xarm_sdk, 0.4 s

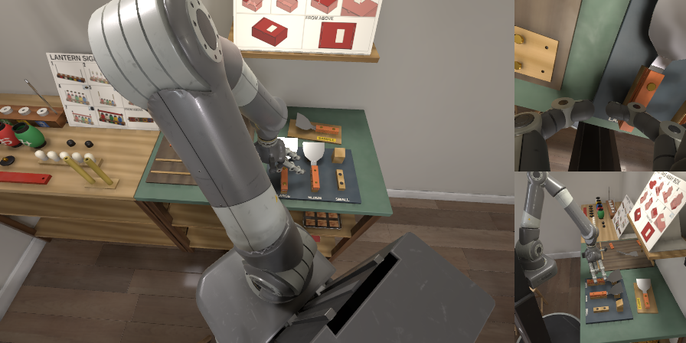R 335 -216 72, -1 -2 -100, -46 -89 3, 13, tips 0 -19 158, 30 125 157, 0 17 160, -30 122 160. Base. Head -40 56. Camera -5 112 771, 43 -36 -83, -64 -77 0
arm.set_servo_cartesian([334.9, -215.6, 71.9, 178.4, 0.1, -27.1])
arm.set_gripper_position(73)
arm.move_thumb(0.0, -19.5, 157.7)
arm.move_index(30.3, 124.7, 156.9)
arm.move_middle(0.0, 16.9, 160.0)
arm.move_ring(-30.3, 121.6, 159.8)
base.move(0.0, 0.0, 0.0)
head.move(-39.5, 55.8)

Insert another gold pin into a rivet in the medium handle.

arm.set_servo_cartesian([398.8, -147.2, 71.1, 179.1, -0.1, -19.2])
arm.set_gripper_position(74)
arm.move_thumb(0.0, -19.3, 157.7)
arm.move_index(30.3, 124.5, 157.1)
arm.move_middle(0.0, 17.6, 159.7)
arm.move_ring(-30.3, 126.1, 155.3)
